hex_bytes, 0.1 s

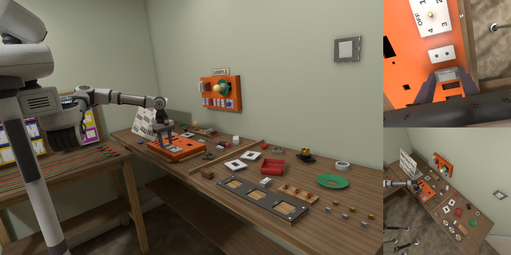R -191 399 1202, 0 100 0, -82 0 -58, 45. Base. Camera 465, -3 26 96, 99 13 0

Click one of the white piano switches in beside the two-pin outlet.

807802842800800800B3F800800800
